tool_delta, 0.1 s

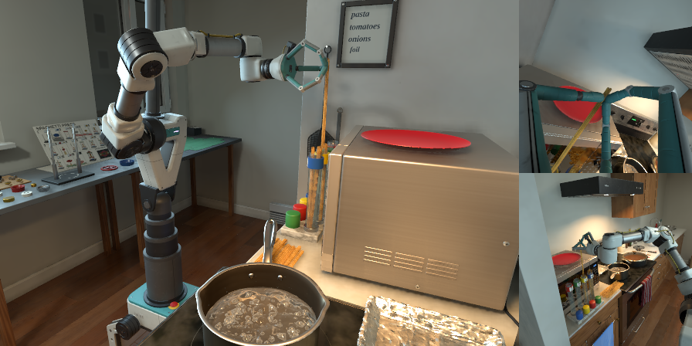R 204 -27 929, 78 -5 -63, -63 -4 -78, 3, tips 0 -9 163, 2 5 167, -7 5 167. Base. Camera 1384, 0 29 96, 100 -2 0

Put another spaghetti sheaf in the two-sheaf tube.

R478498500500500500497t500508497i489490490m512492491 B500500500
